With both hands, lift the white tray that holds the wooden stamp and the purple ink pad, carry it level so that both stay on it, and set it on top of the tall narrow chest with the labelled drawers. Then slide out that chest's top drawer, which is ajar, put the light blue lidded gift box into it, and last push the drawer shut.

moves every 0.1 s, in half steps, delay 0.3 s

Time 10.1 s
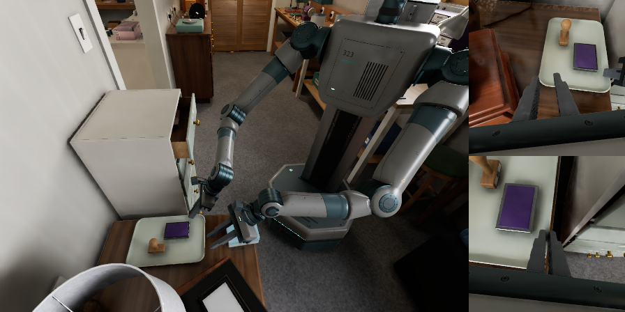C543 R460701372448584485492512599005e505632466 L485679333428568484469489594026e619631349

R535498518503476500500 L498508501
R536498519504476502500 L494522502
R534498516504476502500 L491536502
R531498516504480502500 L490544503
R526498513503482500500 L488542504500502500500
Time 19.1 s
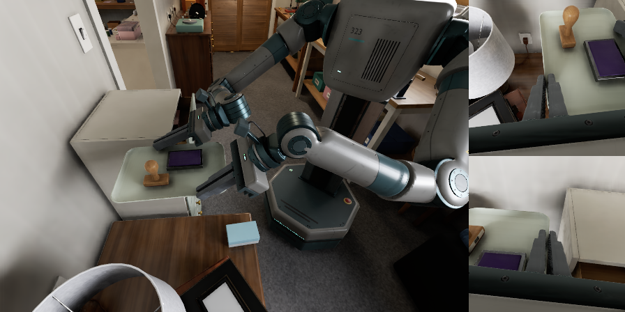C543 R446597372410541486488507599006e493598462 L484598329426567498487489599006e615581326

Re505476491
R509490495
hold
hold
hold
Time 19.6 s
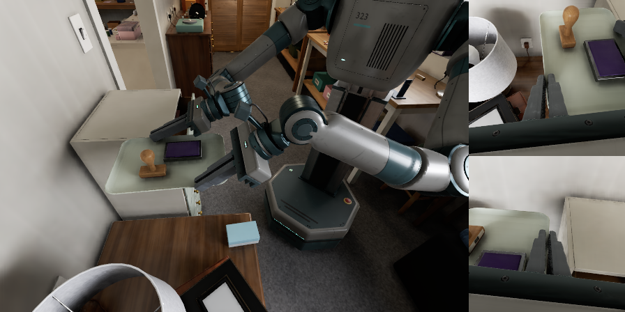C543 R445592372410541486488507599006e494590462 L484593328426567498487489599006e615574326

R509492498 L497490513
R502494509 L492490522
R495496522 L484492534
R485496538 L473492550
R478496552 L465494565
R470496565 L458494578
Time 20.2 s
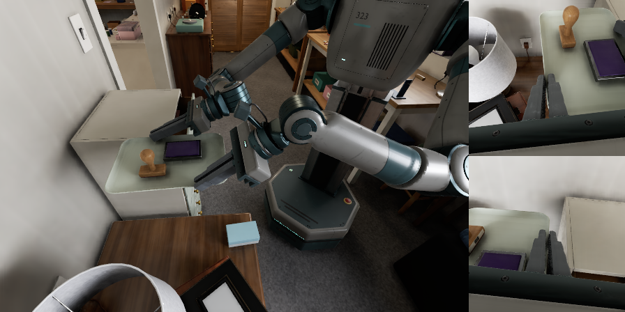C543 R445592374410540486488507599006e493590464 L483593330426567498487489599006e614574327

R463498579501502502500 L451494592498504501500
R458498591 L444494602
R453498597501502502500 L439494609
R449498603503502500500 L438494614
R449498603 L437494616498504504500
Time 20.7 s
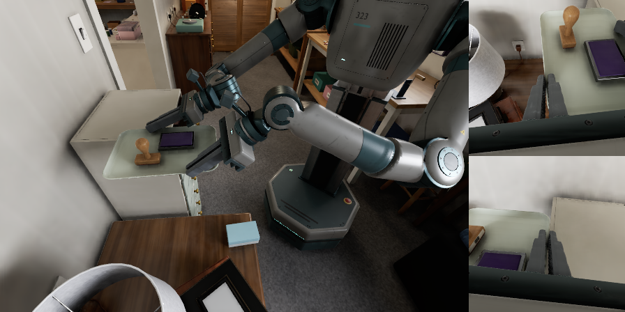C543 R437593387410541486488508599006e490589478 L475594343426567498488489599006e606574333

R449498606501502502500 L438494617
R449496606501504502500 L438494617
R451496602 L438494614500504503500e433470570
R453496597 L440492610e434450559
R456498592503502500500 L445492604498504501500e438438550
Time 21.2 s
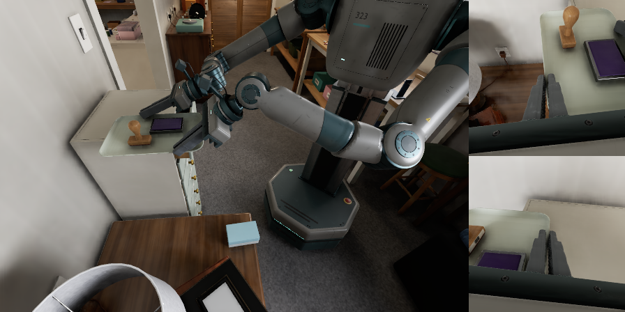C543 R424594411409541487490508599006e487582501 L461595366426567499489489599006e593573346

R460498584 L450494597e441436551
R465496575503502500500 L454492589e448442553
R470496568 L459494582e454456558
R475502559 L465498572e460470558
R479510548 L471506562e467476555
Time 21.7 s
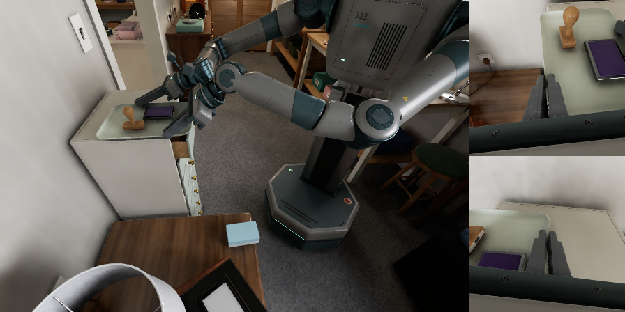C543 R414594427410541488491508599006e487573519 L451595382426567500490489599006e582563356

R488518530 L478514546e477482542
R497522515 L487520531e484486528
R504524505 L495520519
R507520499 L499516514500502503500
hold
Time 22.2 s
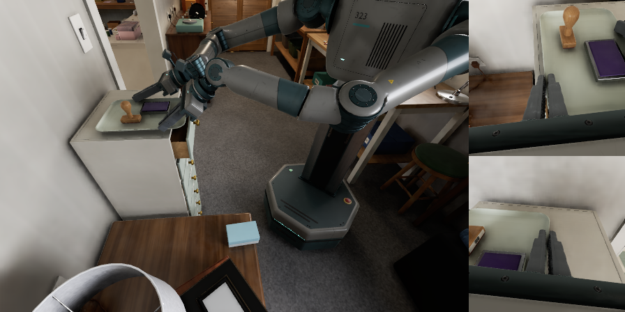C543 R409598437409541489491508599006e488567527 L446599392426567500491489599006e576559363

hold
R509500495 L500498510
hold
hold
R506498498 L502498506
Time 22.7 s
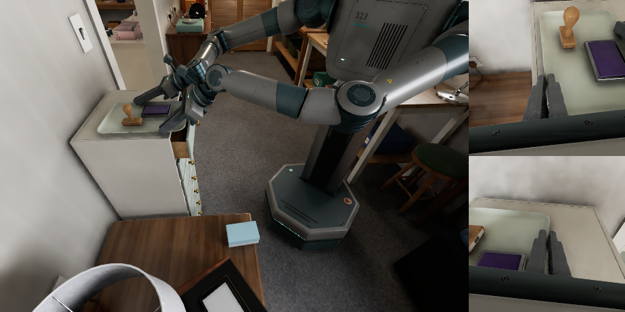C543 R409600437409540489491508599006e489568528 L445601392425567501491489599006e577560363

R503498500 L505498503497502500518
L507498502
R503498503
L504494499500500500500
L504492499
L509476498
L517456496
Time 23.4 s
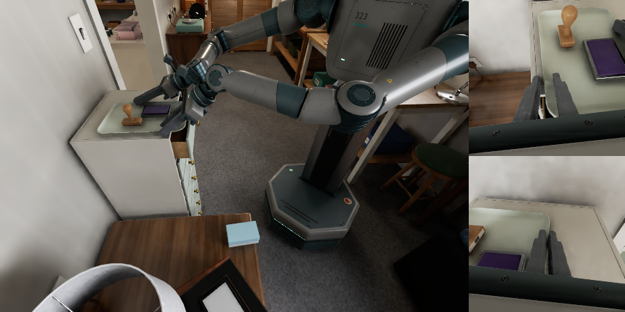C543 R409600437409540488491508599006e489568528 L446601392425567501492490599024e577560363

R495498504 L532432489500500500503
R487498506504502499500 L552422481499500498505
R474498509504504499500 L582436465495498494500
R464498509 L608460449494496489503
R455498511503504500500 L628484435494496487500
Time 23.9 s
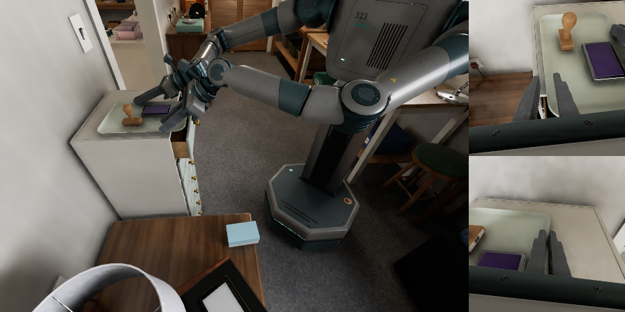C543 R408600437409540488491508599006e489568528 L449594391425567501492490599029e578557357

R453498512503504500500 L637498430493496485503
R454498514503504500500 L641506427492496483500
R459498513503504500500 L643508428492496483500
R465498511503504500500 L643508428492496483500
R474498509503504500518 L644510427492496483505
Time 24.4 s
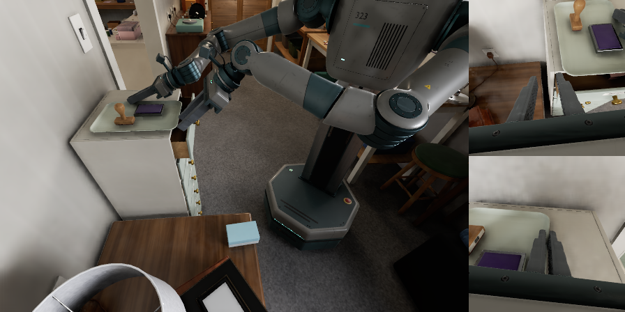C543 R399600439409540490493508599006e488568526 L473588379431572496488495599035e591556338

R482498507 L644510427491494482500e584484422
R493494503 L644510427491494482503e586486428
R504476505 L645508429492494481500e588484431
R513456507500500500503 L645510429493496482503e593490437
R531434506500500497500 L645508429493496482500e596486440
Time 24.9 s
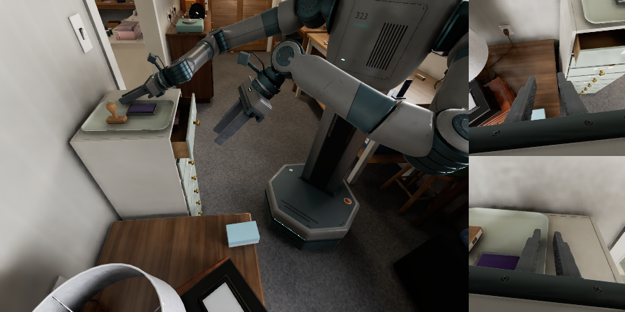C543 R394600441409540492495507600024e487568525 L498590367438578490485501599043e608555322

R552430504500498490503 L644508427492496483500e598482443
R587446496499498483500 L644508427491494482500
R618472490499496473503 L644510427491494482505
R641494484499496467500 L644508427491494482500
R651504480499494464503 L645510429493496482503
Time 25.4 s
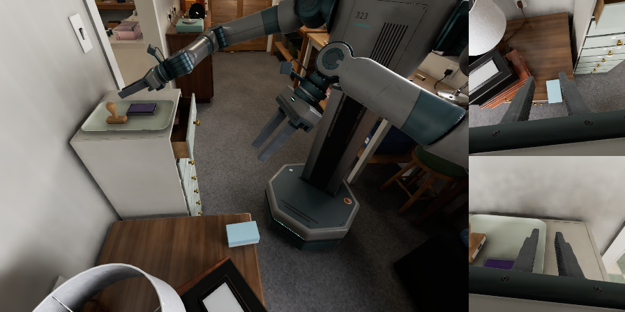C543 R400590442411544492495508600030e486561528 L530592351448584483482509598046e629552310

R656510479498494463500 L644508427493496482500
R657512481498494463503 L643508428493496482500
R659512480499494460500 L638508432492494483500e618476477
R659512480500494462503 L630508435493494485504
R657510478499494460500e494530467 L617506441493496485500
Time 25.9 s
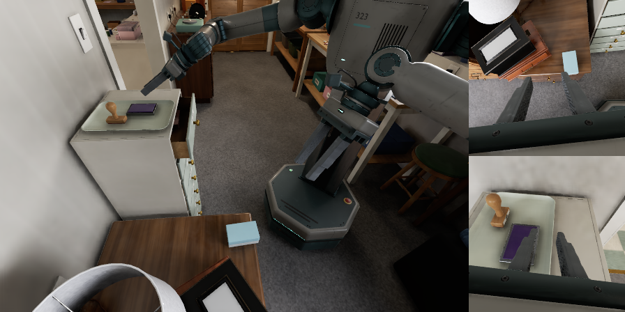C543 R426590439422561488493510599039e486557531 L555594339457588477481516597054e652550302

R653514479500494462504e493536459 L605506448494496487500
R643526482500494462500 L590504455494496489500
R625540486498496463505e497526474 L578504463495496491500
R595560490499496464500e502518490 L566502470497498493500
R566572493499496467503 L552502476498498494503
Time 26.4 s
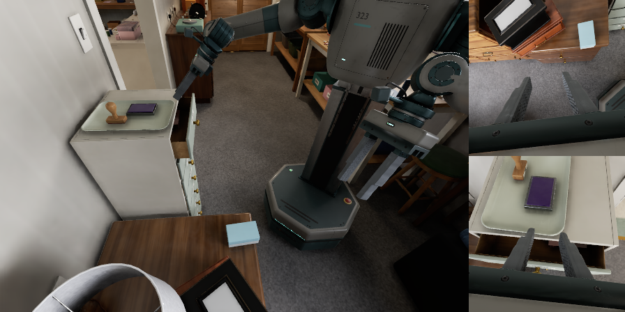C543 R456593435440579485491513599046e485561526 L579595327467590472480522595058e673546300

R542574497499496473500 L534500485
R526568500498498478500
R514544501499498486500
R508524501
hold
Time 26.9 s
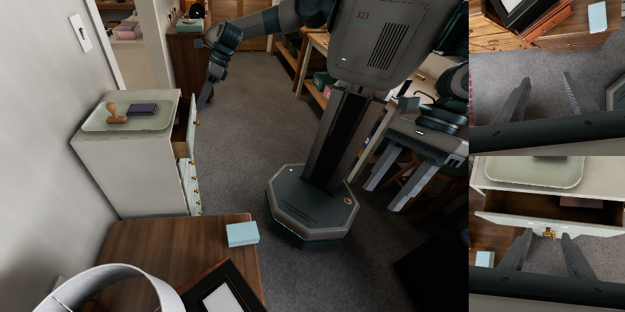C543 R472605433459590483492515599054e487564527 L590596322471591470479525595061e683544301

hold
hold
hold
hold
hold
R493520498500500500496
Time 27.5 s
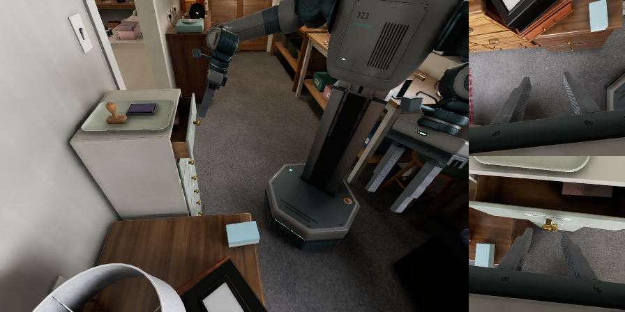C543 R473610433464592483492515598054e487564528 L590596322471591470479525595061e683544301

R485542494500500500493
R478558492
R478558492
R481552492
R485540494
R492526496
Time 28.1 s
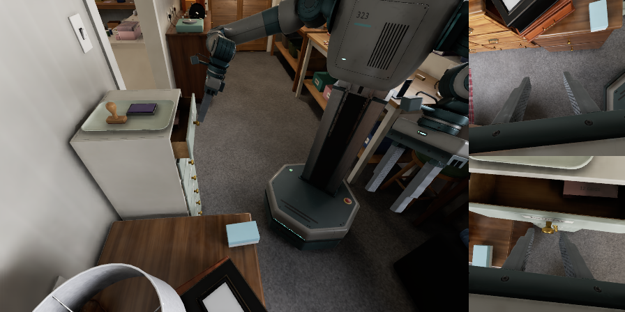C543 R470619432464592483492515599047e488567528 L590596322471591470479525595061e683544301

hold
hold
R501498502498500501460
R501498502500500500460
R501498502500500500465
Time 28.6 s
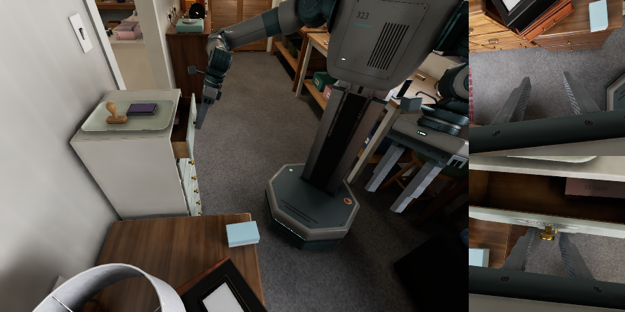C543 R468623431464592483492515598047e489569527 L590596322471591470479525595061e683544301

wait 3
R517498502500500497500
R535498502501498492500
R561498505501498486500
R579498505501496482500
R593498507501496479500
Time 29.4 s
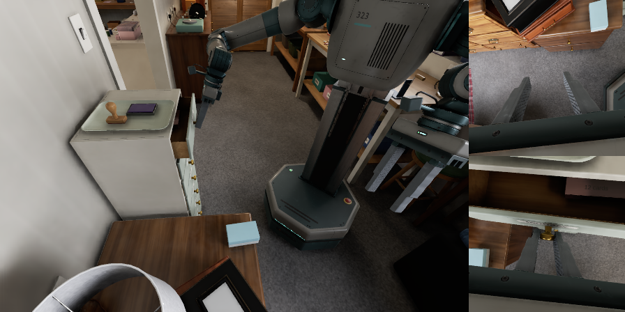C543 R469623431464592482492516598025e489569528 L590596322471591470479525595061e683544301

R600498506501496476500e503516495
R599500508501496476500
R593500507502496477500
R582500506502496480500
R571500505502496483500
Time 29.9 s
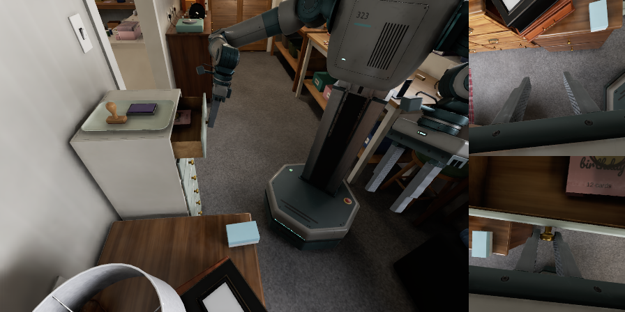C543 R485623433476596483492516598025e490571528 L590596322471591470479525595061e683544301

R558500505501496486500
R547500503501498489500
R531500503501498492500
hold
hold
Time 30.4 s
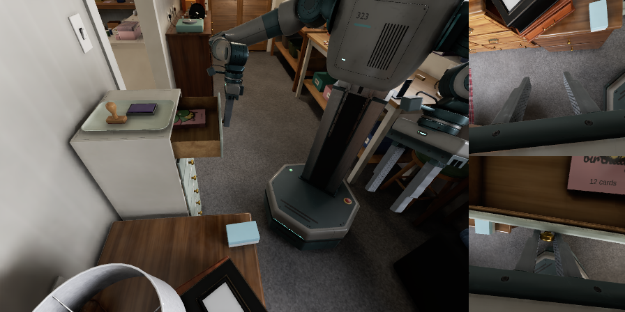C543 R500623434489598484492515598025e490573527 L590596322471591470479525595061e683544301

hold
hold
R501500502500500500519
hold
hold
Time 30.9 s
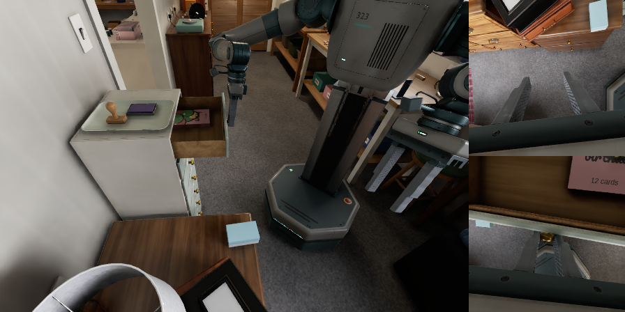C543 R502623434491598484492515598025e490573526 L590596322471591470479525595061e683544301

hold
R503500500
R513504500
R525512503
R539518504
R550526501499498498500
R557534485497496497500
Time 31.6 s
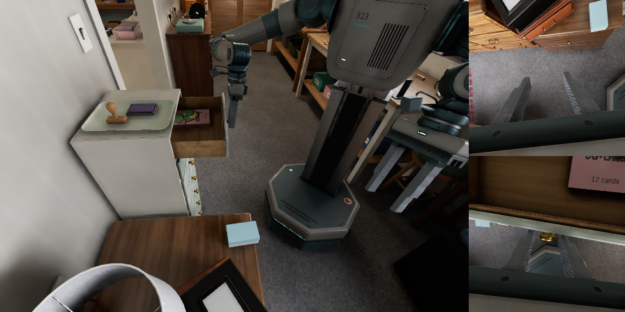C543 R504625434491598484492515598044e491574526 L590596322471591470479525595061e683544301

R560542467493492495500
R561554442489488499500
R561564422484484503500e542590453
R557574408478484510500e553600452
R549580398475486517511e563602454
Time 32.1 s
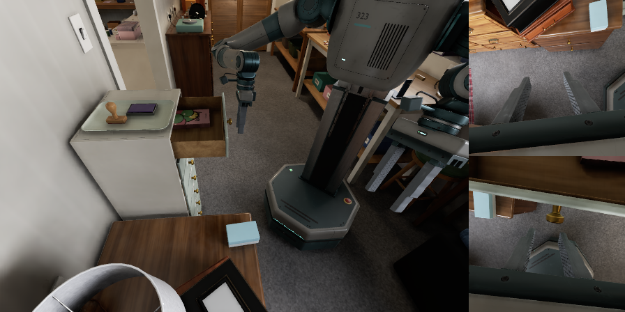C543 R515633429493598480487519597044e494583523 L590596322471591470479525595061e683544301

R539584396472492525500
R532586394471496531512
R527586393475504536500
R522586394479510538512
R517584394486516537500
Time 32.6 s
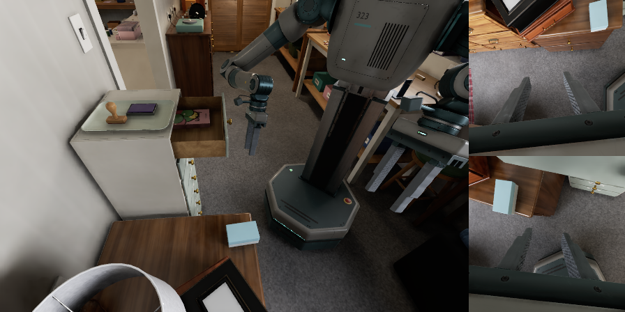C543 R524650409482591463477533592067e507602513 L590596322471591470479525595061e683544301

R514580393494518533511
R507574391504518530500
R501568386512518524511
R494560381519516518500
R490554379526514513507
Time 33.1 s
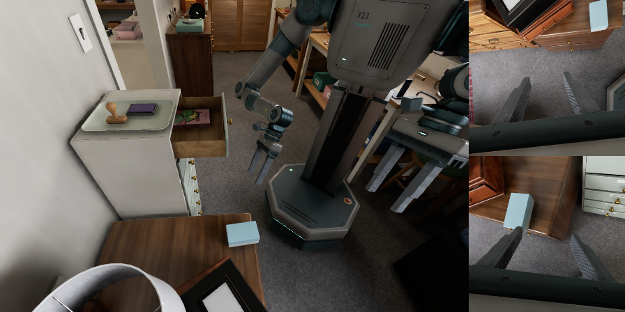C543 R527665389461583460478534592090e525621495 L590596322471591470479525595061e683544301

R487544382528510506500
R485536386530506499500
R484530397528502493500
R483528409527498489500
R482532430523496487500
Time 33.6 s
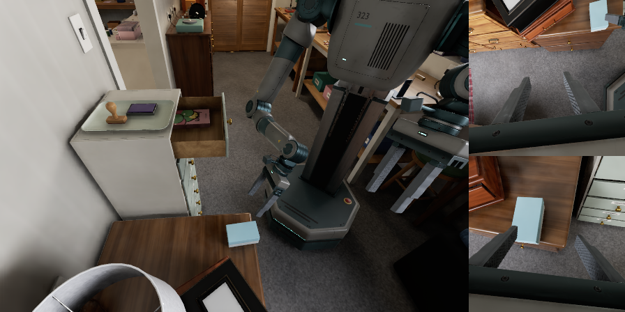C543 R525677363451585480485514598108e535624462 L590596321471591470479525595061e683544301

R482536453520496486500
R485528476512498490500
R492516491508498494500
hold
hold
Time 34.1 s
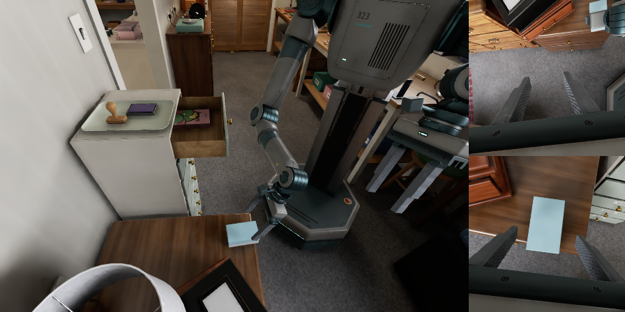C543 R522684351458590493484500599108e538618441 L590596321471591470479525595061e683544301

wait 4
R498498504
hold
hold
R498498501
hold
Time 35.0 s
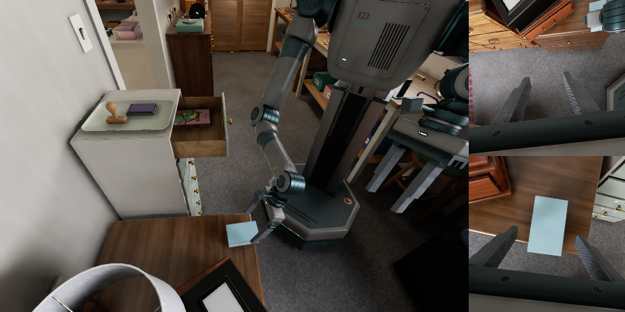C543 R521684351458591493483500599108e537617440 L590596321471591470479525595061e683544301

hold
R490518500500500500497
R482538499
R473556499500500500497
R470560498
R470558498497500500497
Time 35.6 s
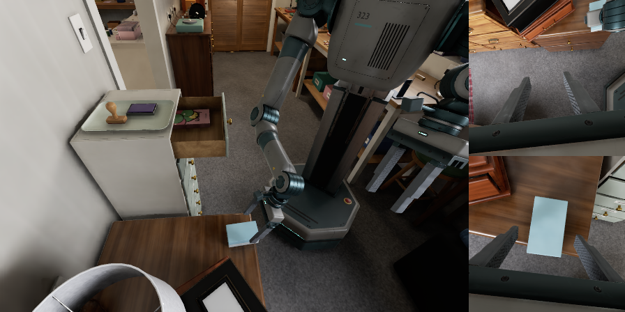C543 R520687351458591494483499599105e538617439 L590596321471591470479525595061e683544301

R473552499
R479544499498500501497
R484534500
R490520500
hold
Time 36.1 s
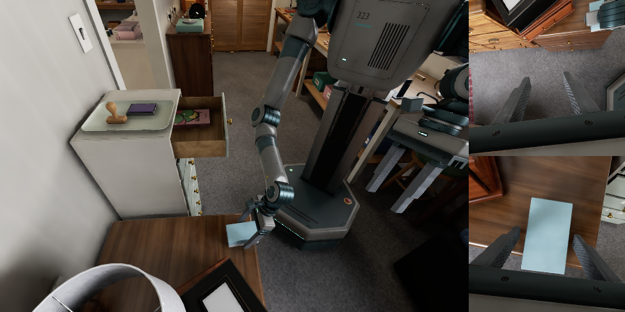C543 R514698350458591493484500599096e539616437 L590596321471591470479525595061e683544301

hold
R500500503499500498497
hold
R500498503500500500497
R500498503500500500500
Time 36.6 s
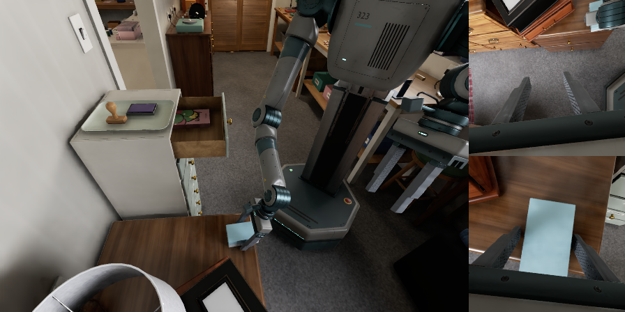C543 R513701350458591493484500599093e539616436 L590596321471591470479525595061e683544301

R501498502500500500497
hold
R500498500500500500497
hold
R498498501500500500497
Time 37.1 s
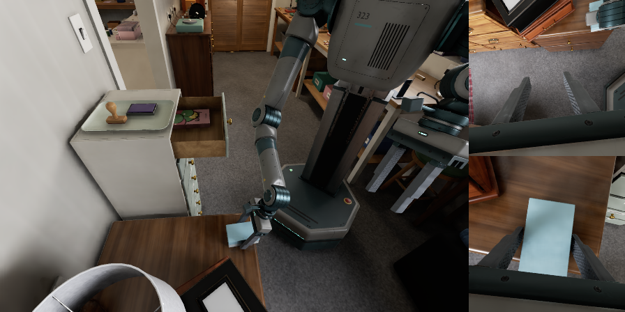C543 R513701350458591493484500599087e539616436 L590596321471591470479525595061e683544301

R500498503
R500498503500500500497
hold
R500498503500500500497
hold
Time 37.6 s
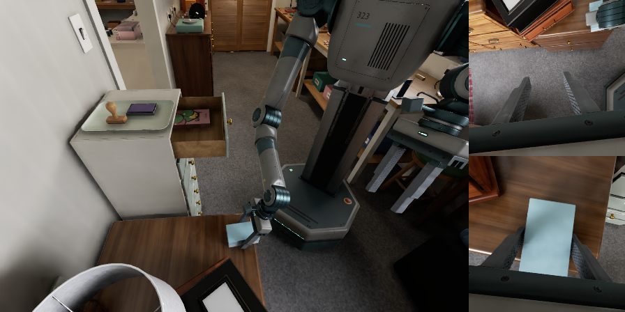C543 R513701350458591493484500599078e539616436 L590596321471591470479525595061e683544301

R501498502500500500497
hold
R501498502500500500497
hold
hold
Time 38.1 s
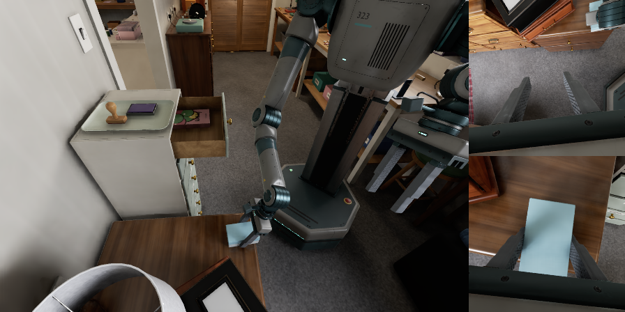C543 R513701350458591494484499599071e539616436 L590596321471591470479525595061e683544301

hold
R498476501497502500500
R497452500497504500500
R491422495500506500500
R487400490500506500500
R477382485500506500500e472480484
R469370481500506500500
R462362479
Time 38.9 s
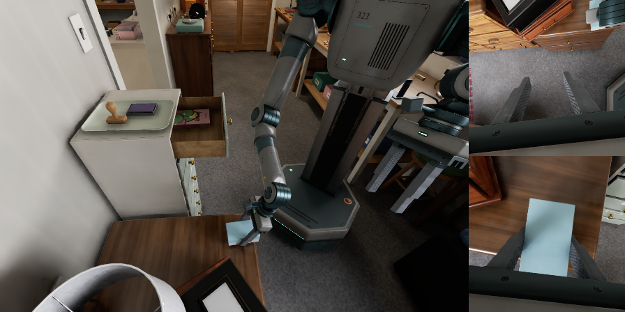C543 R513694349458591494486500599071e536615437 L590596321471591470479525595061e683544301

R460360479
R460358479500502500500
R458358483
R456358487500504500500
R453360489
